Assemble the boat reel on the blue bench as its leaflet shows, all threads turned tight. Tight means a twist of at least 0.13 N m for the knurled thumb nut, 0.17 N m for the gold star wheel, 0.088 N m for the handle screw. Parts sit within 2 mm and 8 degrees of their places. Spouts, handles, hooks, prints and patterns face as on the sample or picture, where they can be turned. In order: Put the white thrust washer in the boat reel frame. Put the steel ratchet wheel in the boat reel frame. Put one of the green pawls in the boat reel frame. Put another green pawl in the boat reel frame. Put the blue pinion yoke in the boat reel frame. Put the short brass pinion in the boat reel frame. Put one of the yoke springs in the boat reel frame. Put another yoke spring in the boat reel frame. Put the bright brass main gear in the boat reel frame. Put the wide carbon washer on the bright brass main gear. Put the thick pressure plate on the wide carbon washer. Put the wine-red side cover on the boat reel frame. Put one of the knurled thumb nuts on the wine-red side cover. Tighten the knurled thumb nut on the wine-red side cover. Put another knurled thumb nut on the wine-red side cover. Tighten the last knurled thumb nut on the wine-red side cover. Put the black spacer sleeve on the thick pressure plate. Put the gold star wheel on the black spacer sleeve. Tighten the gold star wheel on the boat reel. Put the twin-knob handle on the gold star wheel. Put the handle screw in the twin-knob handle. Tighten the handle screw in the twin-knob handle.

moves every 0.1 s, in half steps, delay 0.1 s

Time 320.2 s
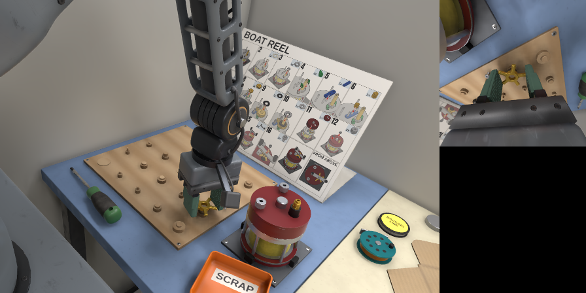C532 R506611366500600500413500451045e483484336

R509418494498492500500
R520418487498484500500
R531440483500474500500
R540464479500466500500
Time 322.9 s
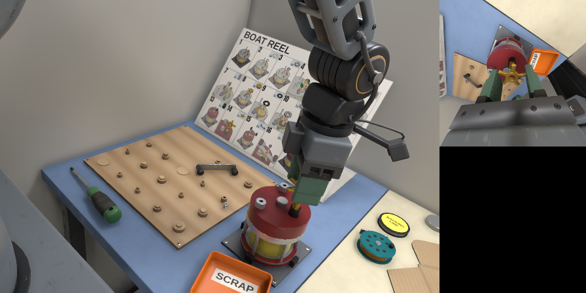C532 R541580347500600500495500400045e487473314

R500504500500498500500
R500504500500496500500
R500504500500496500500
R500504500500496500500
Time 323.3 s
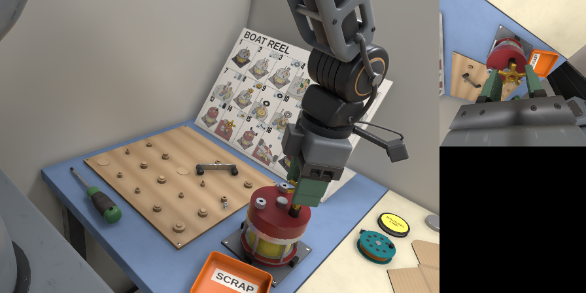C532 R541581347500600500497500400045e487473315

R500504500
R500504500500496500500
R500504500
R500506500500498500500
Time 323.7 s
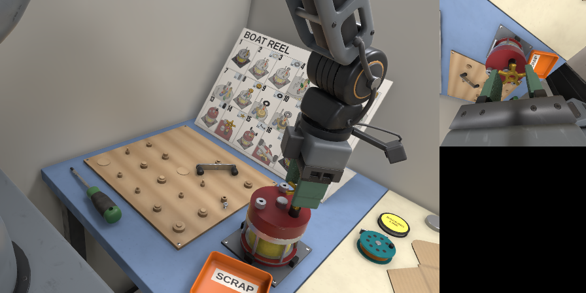C532 R541582347500600500500500400045e488474315

R500508500
R500510500
R500510500
R500510500
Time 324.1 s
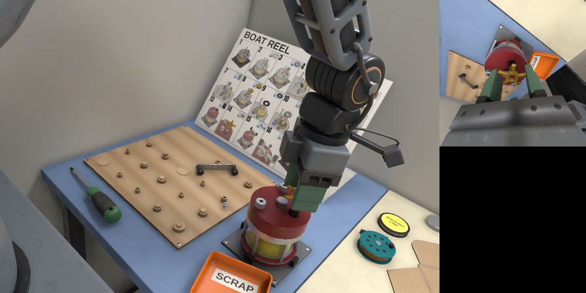C532 R541583347500600500501500400045e488475315

R500510500
R500510500
R500510500
R500510500
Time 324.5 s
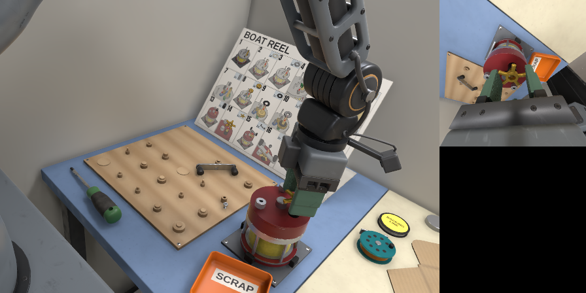C532 R541586347500600500500500400045e489476316

R500508500
R500506500
R500504500
hold
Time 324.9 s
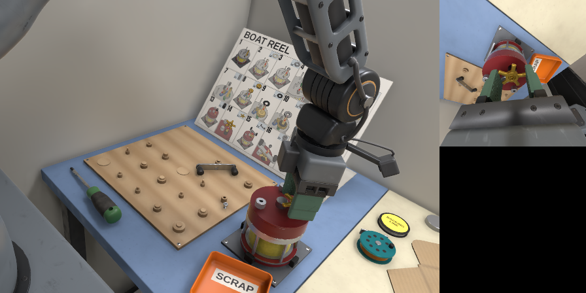C532 R541587347500600500500500400045e490476316

hold
R498502500500542500500
R498502500500586500500
R498502500500604500500
R498502500500606500500
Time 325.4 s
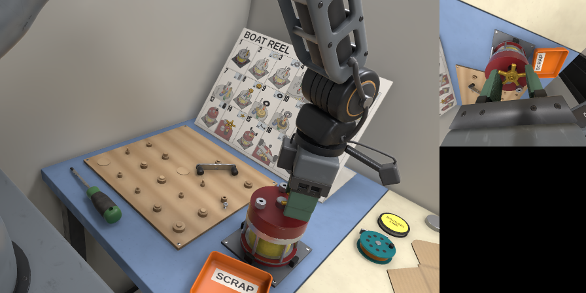C532 R541587347500600500470500405045e490476316

R498502502500604500500
R498502502498604500500
R498502502498604500500
R500502502500604500500
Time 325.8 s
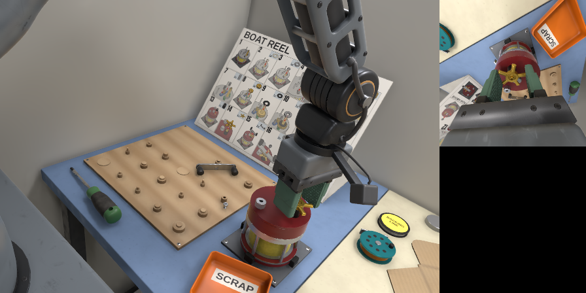C532 R541587347500600500411500455045e490476317

R500502502500606500500
R500502502498606500500
R500502502500604500500
R500502502500604500500
